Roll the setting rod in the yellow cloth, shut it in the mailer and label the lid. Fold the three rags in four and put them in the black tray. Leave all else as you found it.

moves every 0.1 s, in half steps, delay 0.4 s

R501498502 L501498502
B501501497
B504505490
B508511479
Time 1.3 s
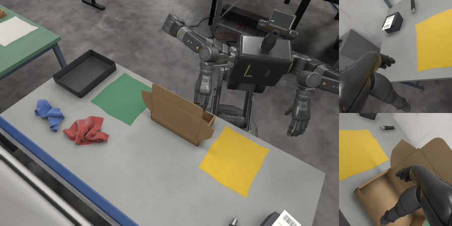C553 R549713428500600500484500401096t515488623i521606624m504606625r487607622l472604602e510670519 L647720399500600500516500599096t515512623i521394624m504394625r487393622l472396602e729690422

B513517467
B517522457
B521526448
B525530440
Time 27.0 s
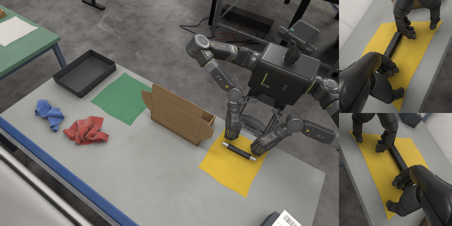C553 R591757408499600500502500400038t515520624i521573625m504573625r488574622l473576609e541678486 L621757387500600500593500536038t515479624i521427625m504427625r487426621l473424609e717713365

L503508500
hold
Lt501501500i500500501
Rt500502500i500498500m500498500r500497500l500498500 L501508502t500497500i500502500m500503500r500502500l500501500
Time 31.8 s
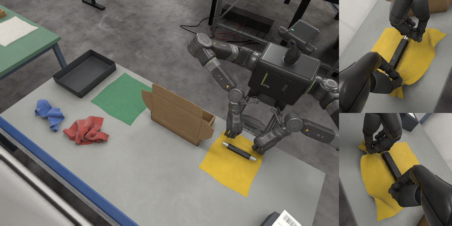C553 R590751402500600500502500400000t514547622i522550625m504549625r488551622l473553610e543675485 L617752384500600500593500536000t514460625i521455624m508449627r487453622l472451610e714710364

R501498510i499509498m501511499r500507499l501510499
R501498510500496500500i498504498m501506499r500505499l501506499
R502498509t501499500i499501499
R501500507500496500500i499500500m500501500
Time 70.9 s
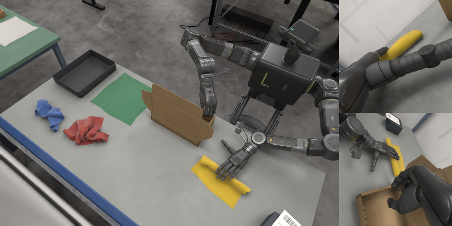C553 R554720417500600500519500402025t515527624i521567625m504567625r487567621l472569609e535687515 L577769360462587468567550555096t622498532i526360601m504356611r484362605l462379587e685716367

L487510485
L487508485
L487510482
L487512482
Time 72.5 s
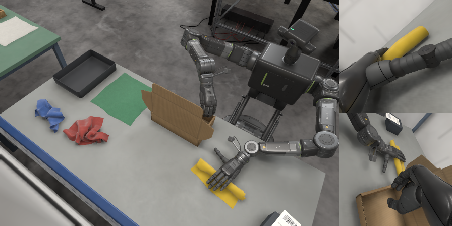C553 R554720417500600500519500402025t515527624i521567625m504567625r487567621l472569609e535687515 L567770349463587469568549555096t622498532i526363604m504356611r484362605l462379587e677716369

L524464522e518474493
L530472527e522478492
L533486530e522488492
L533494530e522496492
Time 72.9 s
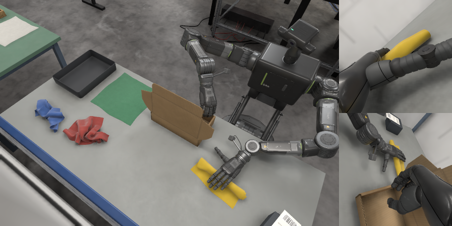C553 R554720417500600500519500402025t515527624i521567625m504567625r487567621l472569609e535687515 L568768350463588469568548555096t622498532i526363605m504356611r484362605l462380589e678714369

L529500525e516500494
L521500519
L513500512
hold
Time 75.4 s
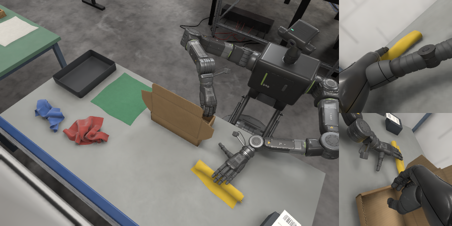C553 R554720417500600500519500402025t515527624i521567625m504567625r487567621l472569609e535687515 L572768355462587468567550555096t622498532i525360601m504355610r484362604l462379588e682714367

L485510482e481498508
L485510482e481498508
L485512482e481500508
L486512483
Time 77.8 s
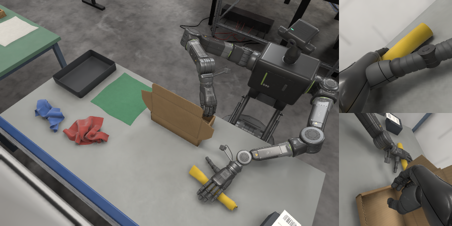C553 R554720417500600500519500402025t515527624i521567625m504567625r487567621l472569609e535687515 L555770337463587468568549555096t622498532i526363604m504356611r484362605l462378587e665717375

L504450502509496492500
L506446500512492487500
L507442496513490484500
L509432495514490483500e484442518
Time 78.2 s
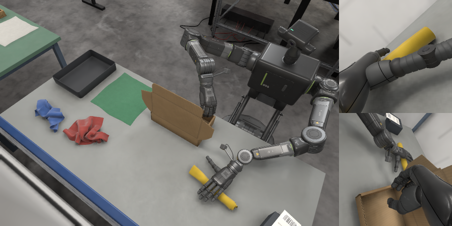C553 R554720417500600500519500402025t515527624i521567625m504567625r487567621l472569609e535687515 L555767337463588469568548555096t622498532i526363605m504356611r484362605l462380589e665714375

L513430497514492483500
L513438497512494487500
L510454499511496491500
L508474501506498495500
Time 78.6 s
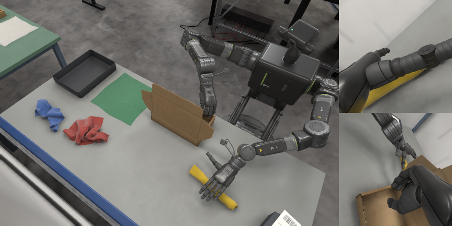C553 R554720417500600500519500402025t515527624i521567625m504567625r487567621l472569609e535687516 L556756336473593476569536563096t622498532i526363605m504356611r484362605l462380589e663704376

hold
hold
L503498500
hold
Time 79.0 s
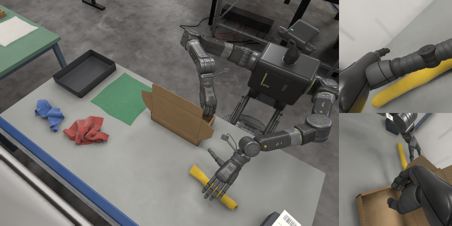C553 R554720417500600500519500402025t515527624i521567625m504567625r487567621l472569609e535687515 L558745336482597483569525568096t622498532i526363605m504356611r484362605l462380589e661696379

Lt496507515i499504504m500502502r500501501
Lt481516546i498514511m500511507r501505504l500501501
Lt456519568i497521515m500521511r502514510l503505505
Lt427513570i497522514m500531512r503522513l506508507
Lt412500548i497516508m500524508l508510509
Li498511505m500516504r502516507l507511509
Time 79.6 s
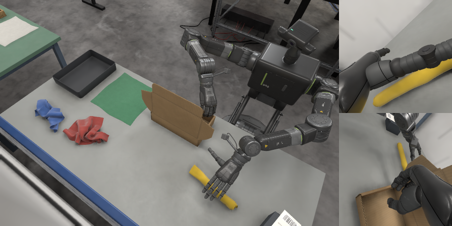C553 R554720417500600500519500402025t515527624i521567625m504567625r487567621l472569609e535687515 L559744336483597483569524569096t622500535i525364605m504356611r484362605l462380589e661696379

Lm500508501r501510504l505509506
Lt488496501l503505503
L503498500t495495501i500509502m500505500r500506501l501503502
L502500499502500499500t497491502i500512502m500509500r500510500l500505503
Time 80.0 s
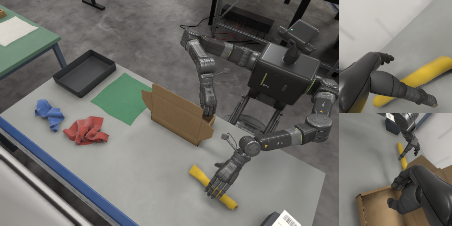C553 R554720417500600500519500402025t515527624i521567625m504567625r487567621l472569609e535687515 L559744336483597483569524568096t552519616i522388622m504386624r486383618l467387596e661696379

L500502497t499486501i500512501m500512500r500512500l500509505
L499506496503498497500t500486501i500511500m500512500r500512500
L500508494505498496500t500489500i500510500m500512500r500513500l501507503
L499510496505498496500i500504500m500507500r500507500l501508503
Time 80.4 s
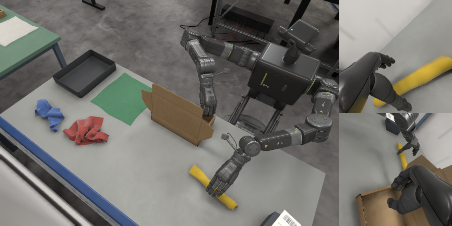C553 R554720417500600500519500402025t515527624i521567625m504567625r487567621l472569609e535687515 L559744336483597483569524569096t516511623i521395624m504394625r487393621l472396602e661696379

L499510496505500496500t500492500i500503500m500502500r500506500l500508502
L499510496503500495500t500499500m500502500r500502500
L500510494503498495500t500497500i500503500m500505500r500504500l500504500
L500510497505498496500t500495500m500503500
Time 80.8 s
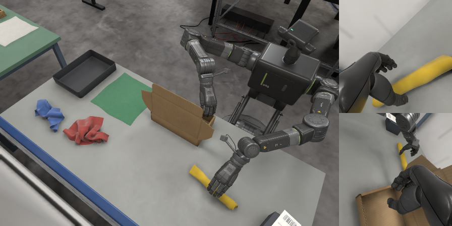C553 R554720417500600500519500402025t515527624i521567625m504567625r487567621l472569609e535687515 L558746335485598485569521570071t515496625i521411626m504409625r487408621l472405607e659698380

L500510497t501482498i500508499m500504499
L502512499502500499500t500499500i500501500m500501500e488522507
L503514500502500499500t500504500e490524506
L503514500e491522505
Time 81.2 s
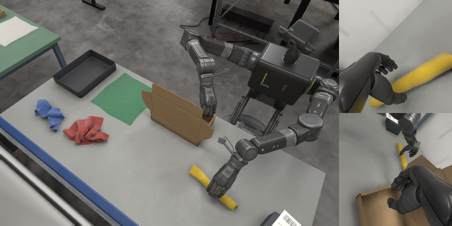C553 R554720417500600500519500402025t515527624i521567625m504567625r487567621l472569609e535687515 L557749334489599488569517571063t515491625i521414626m504413625r487414621l472413609e655701382

L503512500i500499500e494518502
L504514502e497518500
L506512500e497516500
L504512502e497516503
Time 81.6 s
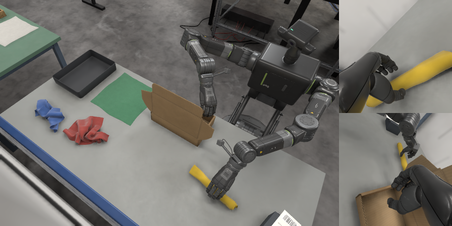C553 R554720417500600500519500402025t515527624i521567625m504567625r487567621l472569609e535687515 L557752333490599490569514571053t516485625i521417626m504416625r487416621l472414609e653704384

L503508500e494514505
L501502502
L504500502
L504500502t500501500
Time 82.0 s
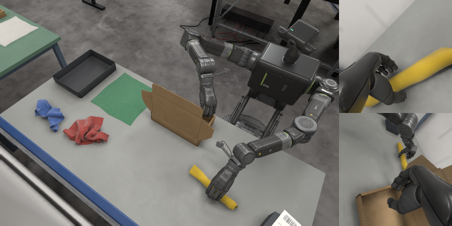C553 R554720417500600500519500402025t515527624i521567625m504567625r487567621l472569609e535687515 L557755333490599490569514571058t515489625i521416626m504416625r487416621l472414609e653707383

hold
Lt499498500i500502500m500503500r500503500l500504500
Lt499495500i500505500m500505500r500505500l500506500
Lr500505500l500506500
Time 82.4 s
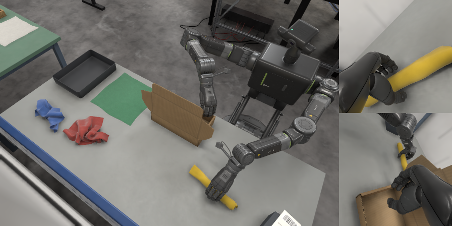C553 R554720417500600500519500402025t515527624i521567625m504567625r487567621l472569609e535687515 L557756333490599490569514571058t515489625i521416626m504416625r487416621l472414609e653709383

Li500505500m499505500r500505500l500506500
Lt500496500i500505500m499505500r500505500l500506500
Lt500496500i500506500m500505500r500505500l500506500
Lt500496500i500506500m500505500r500505500l500506500
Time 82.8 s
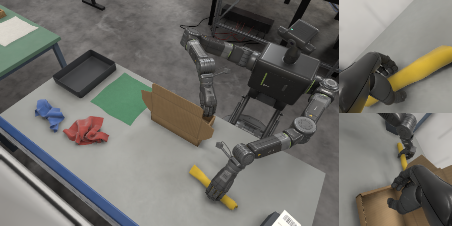C553 R554720417500600500519500402025t515527624i521567625m504567625r487567621l472569609e535687515 L557756333490599490569514571053t515487625i521419626m505420625r487419621l472419609e653709384

Lt500495500i500506500m500505500r500505500l500505500
Lt500495500i500506500m500505500r500505500l500505500
Lt500495500i500506500m500505500r500505500l500505500
Lt500495500i500506500m500505500r500505500l500505500
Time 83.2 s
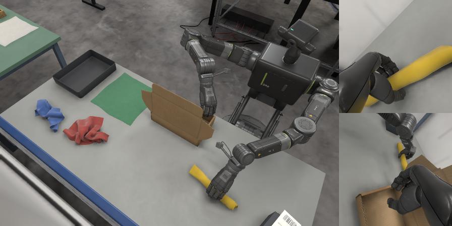C553 R554720417500600500519500402025t515527624i521567625m504567625r487567621l472569609e535687515 L557756333490599490569514571043t515483625i521426626m504425625r487425622l472426609e653709384

Lt500494500i500507500m500505500r500505500l500505500
Lt500493500i500507500m500506500r500505500l500505500
Lt500497499i500508499m500506499r500505500l500505500
Li500504499m500507499r500506500l500505500
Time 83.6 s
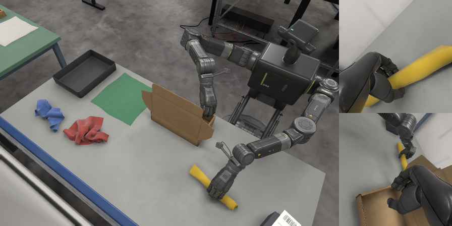C553 R554720417500600500519500402025t515527624i521567625m504567625r487567621l472569609e535687515 L557756333490599490569514571034t515480625i521432626m504431626r487431622l472433609e653709383

Lm500507499r500506500l501505500
Li500503499m500507499r500506499l501505500
Lt500496500m500507499r500507499l501505500
Li500503499m500502499r500507499l500502500
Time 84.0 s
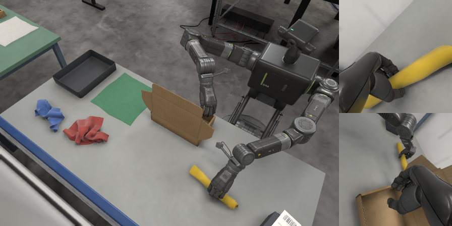C553 R554720417500600500519500402025t515527624i521567625m504567625r487567621l472569609e535687515 L557756333490599490569514571031t515481625i521436627m504435626r487435622l472438609e653709383

Lt500482497i500509497m501505497
Lt501469492i499515495m501508496r501505499
Lt502460488i499519493m501511496r501507497
hold
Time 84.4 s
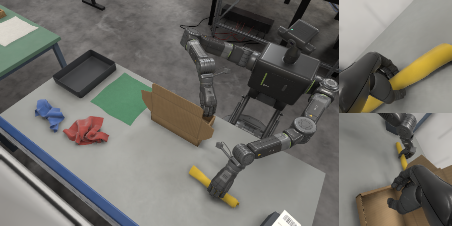C553 R554720417500600500519500402025t515527624i521567625m504567625r487567621l472569609e535687515 L557756333490599490569514571031t516484625i521437626m503439626r487440622l472443609e653709383

Lt502463488
Lt501463487i500521492m500512495r501506498l501501500
Lt501462487l500502500
Lm501512495
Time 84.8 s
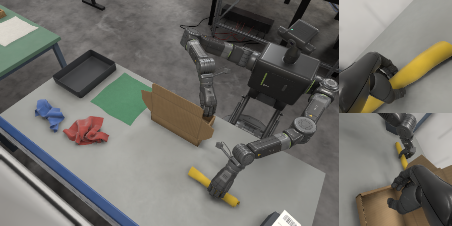C553 R554720417500600500519500402025t515527624i521567625m504567625r487567621l472569609e535687515 L557756333491599490569514571027t517481625i520438626m504439626r487441622l472443609e653709383

Lt501462487i498522492m501513495l500503500
Lt501461487
Li498522492m501513495
L504494502i500523492l500502500
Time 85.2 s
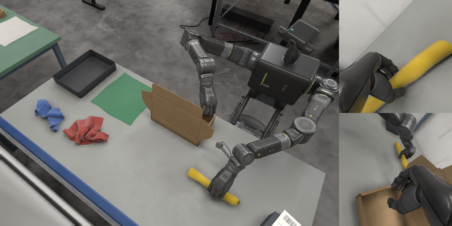C553 R554720417500600500519500402025t515527624i521567625m504567625r487567621l472569609e535687515 L557756333491599490569514571027t518480625i522438626m503440626r487442622l472444609e653709383

L504488502t500461487m501514495
L504482502t500460486i500524491r501505498
L503474503i498524491m501514494l500502499
L504468505t500458486l500503499
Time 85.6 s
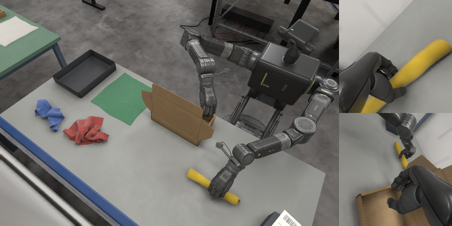C553 R554720417500600500519500402025t515527624i521567625m504567625r487567621l472569609e535687515 L557756333491599490569514571027t519480625i520437626m503440626r487443622l472446610e653709383

L505468503m501513494
L507470502
L506476500i496523491m501514494
L504484502t500457485i496524491l501502500
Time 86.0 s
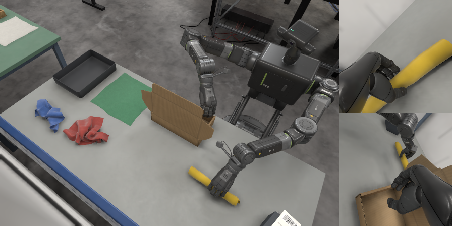C553 R554720417500600500519500402025t515527624i521567625m504567625r487567621l472569609e535687516 L557754333491599490569514571026t520482625i524440627m504442626r487443622l472447610e653708383

hold
Lt499457485
Li500525490m501515494l500502500
Lt499457485
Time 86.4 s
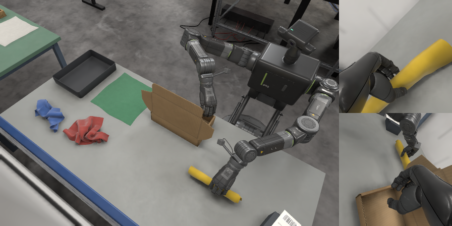C553 R554720417500600500519500402025t515527624i521567625m504567625r487567621l472569609e535687516 L557750333490599490569514571026t520481625i522439627m503442627r487444622l472448609e654706383

Li501526490
L505494503m503515493
L507494505t498457485i503527490r500502499
hold
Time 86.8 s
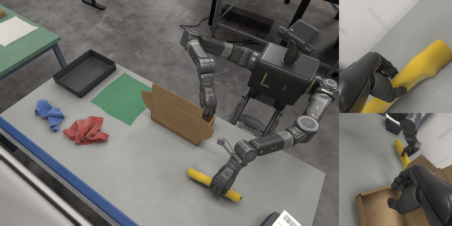C553 R554720417500600500519500402025t515527624i521567625m504567625r487567621l472569609e535687516 L557749334490599490569514571025t520480625i517439627m502442627r488445621l472450610e654705383

Li498527489m501516492
Lt498455484
hold
L506492500m501516493
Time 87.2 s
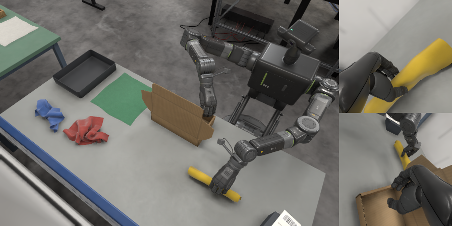C553 R554720417500600500519500402025t515527624i521567625m504567625r487567621l472569609e535687516 L557749334490599490569514571025t522481626i521439628m504442628r487445621l472451610e654705383

L513482497500498500500
L522468492
L534450490500498500500
L542440491500498500500m502516492
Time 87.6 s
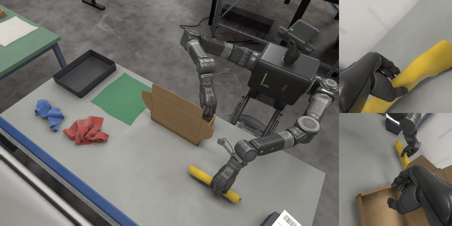C553 R554720417500600500519500402025t515527624i521567625m504567625r487567621l472569609e535687516 L557749334490599490569514571025t522482626i524441627m503443628r487445621l472451610e654705382

L546440495500496500500
L545444501
L543456508502496499500e538470483
L541462515502494499500
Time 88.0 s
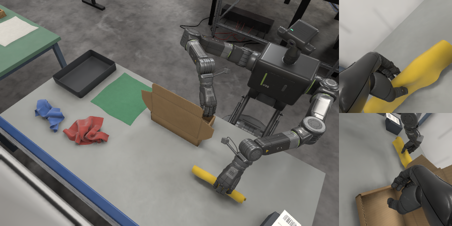C553 R554720417500600500519500402025t515527624i521567625m504567625r487567621l472569609e535687516 L562743332491599489568514572025t522482626i524441627m503443628r487445621l472451610e658703380

L545466525
L551468536500494500500
L554472543501494502500
L555474550503494500500e549476487
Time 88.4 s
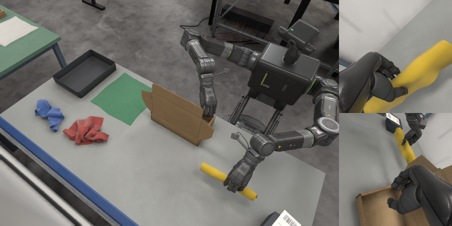C553 R554720417500600500519500402025t515527624i521567625m504567625r487567621l472569609e535687516 L571734332491599489566514574025t522482626i524441627m503443628r487445621l472451610e667696375

L553476554502494499500e543472492
L552478558502494499500
L547482559502494499500
L542484556502494499500
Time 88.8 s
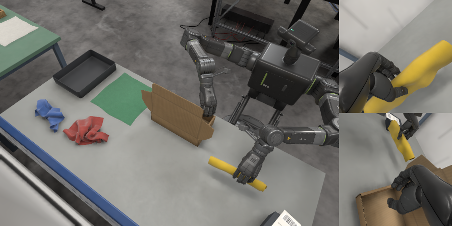C553 R554720417500600500519500402025t515527624i521567625m504567625r487567621l472569609e535687516 L580729340491599489562515577025t522482626i524441627m503443628r487445621l472451610e678692371

L538486557502492499500
L536486556502490499500e511480504
L533486558502490499500e509478505
L535488560502490499500e505480506
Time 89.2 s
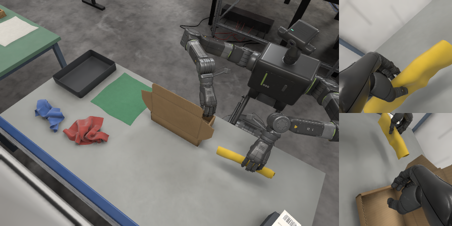C553 R554720417500600500519500402025t515527624i521567625m504567625r487567621l472569609e535687516 L590725352492599489559514580025t522482626i524441627m503443628r487445621l472451610e688687369

L531488562502492499500e502482506
L529490562503492497500e494484508
L524492553503492497500e491486508
L518496540502494499500e494490505
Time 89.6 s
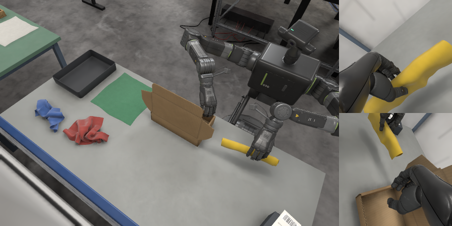C553 R554720417500600500519500402025t515527624i521567625m504567625r487567621l472569609e535687516 L597724363493599488553514583025t522482626i524441627m503443628r487445621l472451610e691683370

L509490524e497488505
hold
hold
hold
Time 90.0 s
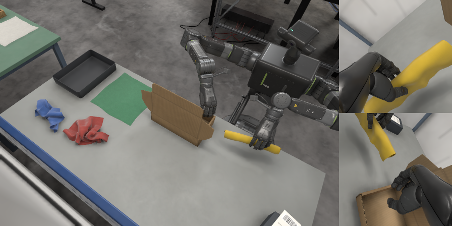C553 R554720417500600500519500402025t515527624i521567625m504567625r487567621l472569609e535688515 L602723375495599489549512587025t522482626i524441627m503443628r487445621l472451610e691680371

hold
hold
hold
hold
